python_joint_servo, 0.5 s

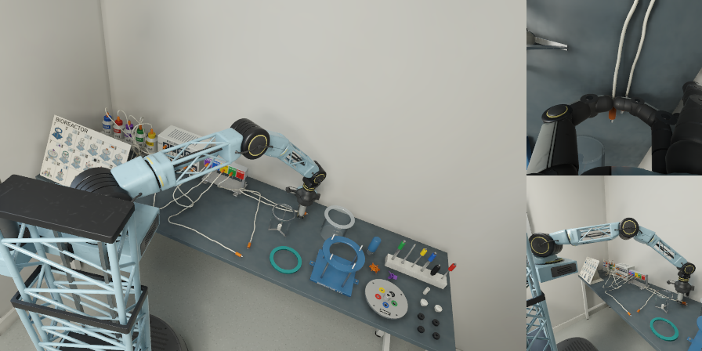R joints 43 77 -8 52 15 49 -54, 685 -639 829, 7 1 -100, 100 -1 7, 0, tips 0 -13 158, 30 115 164, 0 8 159, -30 117 164. Torso joints 648. Base. Camera -588 -432 2015, 78 1 -62, 15 -97 17
arm.servo_j([0.755, 1.341, -0.138, 0.916, 0.255, 0.856, -0.936])
arm.gripper.move(0.000)
arm.move_thumb(0.000, -0.013, 0.158)
arm.move_index(0.030, 0.115, 0.164)
arm.move_middle(0.000, 0.008, 0.159)
arm.move_ring(-0.030, 0.117, 0.164)
torso.move(0.648)
base.move(0.000, 0.000, 0.000)

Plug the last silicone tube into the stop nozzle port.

arm.servo_j([0.754, 1.317, -0.139, 0.927, 0.252, 0.871, -0.934])
arm.move_thumb(0.000, -0.010, 0.156)
arm.move_middle(0.000, 0.005, 0.158)
arm.move_ring(-0.030, 0.119, 0.162)
